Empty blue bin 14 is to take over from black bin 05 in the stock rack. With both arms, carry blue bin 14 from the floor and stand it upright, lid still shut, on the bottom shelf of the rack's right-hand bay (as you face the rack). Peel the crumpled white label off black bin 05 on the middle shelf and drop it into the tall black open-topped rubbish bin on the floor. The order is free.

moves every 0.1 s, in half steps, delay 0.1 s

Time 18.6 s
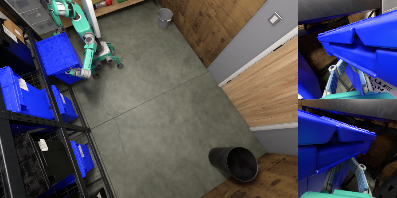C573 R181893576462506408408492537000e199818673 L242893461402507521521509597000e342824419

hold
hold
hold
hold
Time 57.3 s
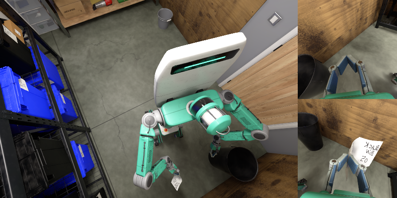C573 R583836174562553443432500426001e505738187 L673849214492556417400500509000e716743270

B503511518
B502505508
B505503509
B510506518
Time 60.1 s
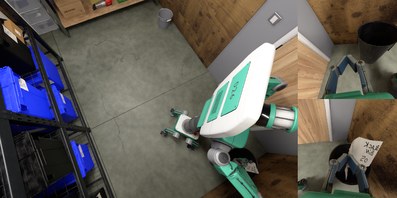C573 R742836199585553503503500400001e675738153 L779849290553556436423500437000e770743359

hold
R517520497499502502500
R538546492500506504500
R552564491500508504500
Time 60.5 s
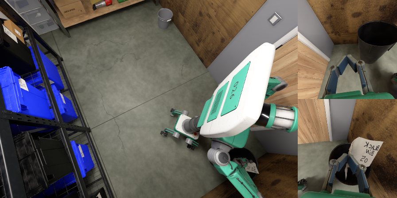C573 R745839199584554502502500400001e678741156 L779848290553556436423500437000e770743359

R556570491499510506500
R556574491499510506500
R556576491500508504500
R552580491500506504500
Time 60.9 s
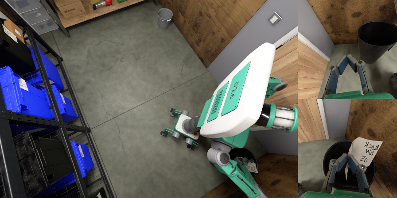C573 R758856197582557496495500400001e684754167 L779849290553556436423500437000e770743359

R547580491
R538574492499504502500
R530566495
R522552496
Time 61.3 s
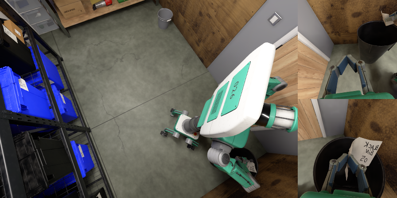C573 R768873195581559494493500400001e685770180 L779849290553556436423500437000e770743359

R515540497500500500540
R508520497500500500540
R501504498500500500540
R498496499501500498540
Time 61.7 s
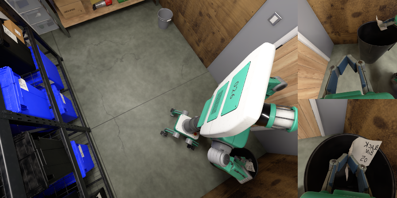C573 R771881194580559494492500400007e683777185 L779849291553556436423500437000e770743359

R498496499501500498540
R498496499500500500537
hold
hold
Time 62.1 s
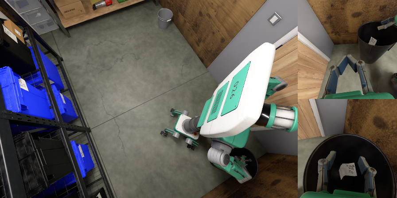C573 R771881194581559494492500400080e683777185 L779849290553556436423500437000e770743359

hold
hold
hold
hold
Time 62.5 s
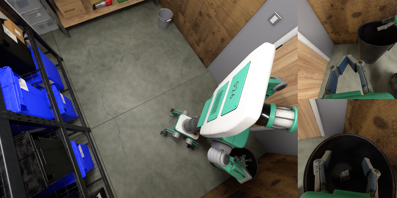C573 R771881194581559494492500400081e683777185 L779849290553556436423500437000e770743359

hold
hold
R477474497
R454452494499498497500e494452436
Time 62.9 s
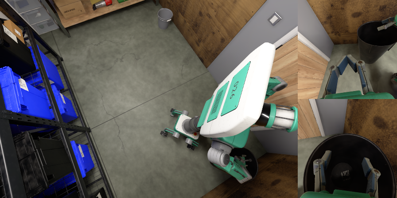C573 R771880194581559494492500400081e683775183 L779849290553556436423500437000e770743359

R437436491e488438422
R429432493501496498500
R429426491501496498500
R427426490499496497500
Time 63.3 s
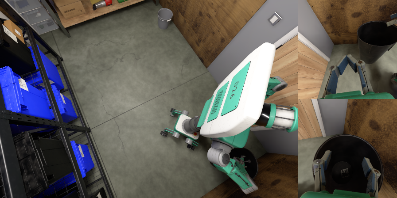C573 R757867193581558495494500400081e680760166 L779849290553556436423500437000e770743359

R428428492
R428430492501496498500
R435436491
R444442492501498498500
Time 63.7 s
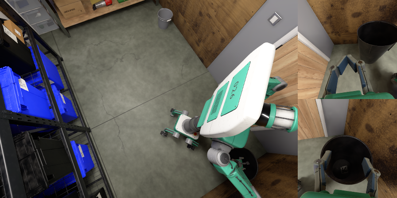C573 R742852191582557497497500400081e674747154 L779849290553556436423500437000e770743359

R455452495499498497500
R465464498499498497500e472482475
R479480498e480492483
Re494496495
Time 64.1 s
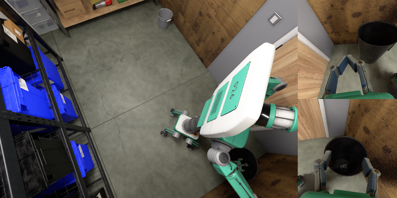C573 R734843190583556498498500400081e668742149 L779849290553556436423500437000e770743359

hold
hold
hold
hold
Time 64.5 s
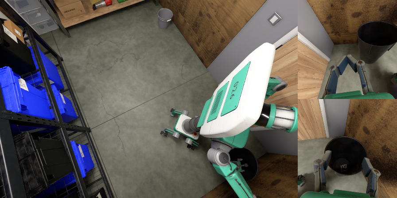C573 R733843190583556498498500400081e668742149 L779849290553556436423500437000e770743359

hold
hold
hold
hold
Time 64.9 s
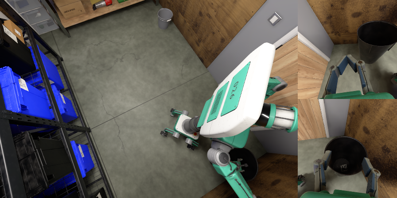C573 R733843190583556498498500400081e668742149 L779849290553556436423500437000e770743359

hold
hold
hold
hold
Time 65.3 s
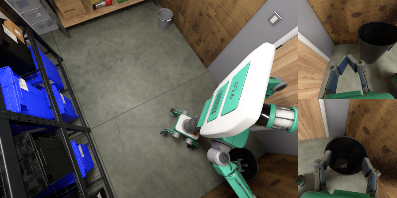C573 R733843190583556498498500400081e668742149 L779849290553556436423500437000e770743359

done
